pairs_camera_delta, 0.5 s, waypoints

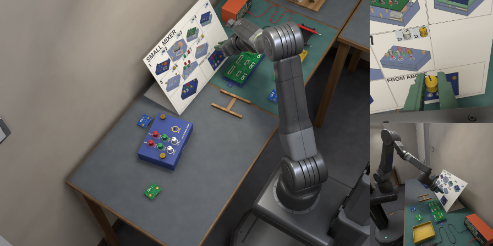R 142 -319 1971, -53 -4 85, 66 -66 37, 16. Base. Camera 1652, -6 -53 -85

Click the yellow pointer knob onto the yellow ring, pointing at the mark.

position x=-67 y=+144 z=-115 rotation rx=+8.4 ry=+6.9 rz=+5.1 grip=-16 | base forward=+0 left=+0 turn_left=+0.0
